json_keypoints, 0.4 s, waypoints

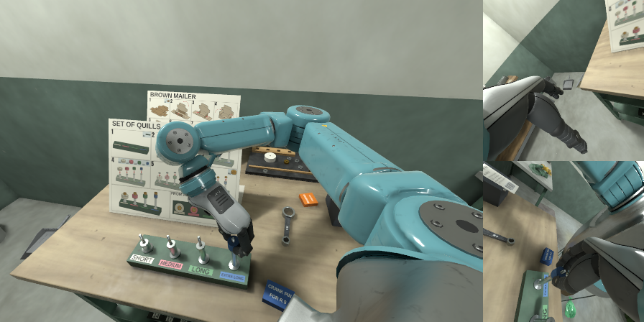R 310 -195 957, -4 1 -100, -100 -6 3, 17, tips 16 30 124, 24 62 125, 6 62 125. L 516 236 1001, 0 0 -100, -100 0 0, 96, tips 15 12 123, 21 -106 124, 4 -106 125. Base. Head -46 36. Camera 157 -63 1309, 56 -58 -59, -72 -70 0
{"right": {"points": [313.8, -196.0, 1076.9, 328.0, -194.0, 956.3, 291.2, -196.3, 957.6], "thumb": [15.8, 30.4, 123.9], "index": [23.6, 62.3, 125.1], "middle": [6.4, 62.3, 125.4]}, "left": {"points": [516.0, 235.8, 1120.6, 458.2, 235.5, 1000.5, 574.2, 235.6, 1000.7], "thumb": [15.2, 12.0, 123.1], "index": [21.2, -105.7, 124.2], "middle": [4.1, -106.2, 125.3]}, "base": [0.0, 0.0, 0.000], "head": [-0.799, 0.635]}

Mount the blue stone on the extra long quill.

{"right": {"points": [313.7, -196.0, 1074.5, 320.3, -194.4, 954.2, 298.6, -195.8, 954.9], "thumb": [16.6, 44.5, 119.9], "index": [22.7, 54.8, 122.4], "middle": [5.4, 54.3, 121.4]}, "head": [-0.796, 0.635]}
